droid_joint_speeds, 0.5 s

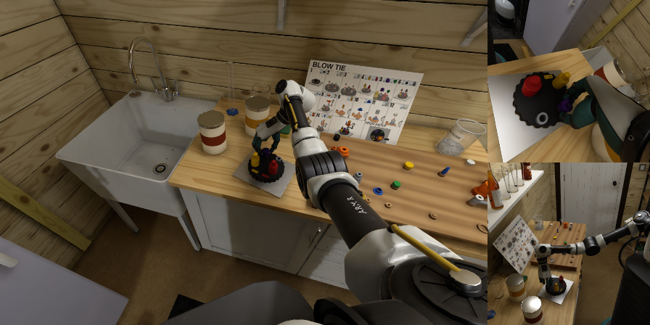R joints 54 19 46 49 -100 -86, 573 -316 972, 0 0 -100, 18 98 0, 25, tips 15 25 124, 24 66 125, 6 65 126, -10 40 66, -22 39 59. Torso joints 447. Base. Head -21 48. Camera 66 -33 1548, 62 -24 -75, -36 -93 0

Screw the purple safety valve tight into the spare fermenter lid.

[0.12, -0.02, -0.22, -0.06, -0.01, -0.19, 0.92, 0.001, 0.031, -0.008, -0.002, -0.008, -0.004, 0.000, -0.011, -0.006, 0.000, 0.000, -0.005, 0.002, 0.001, -0.003, 0.000, 0.000, 0.000, 0.000, 0.00, 0.00]
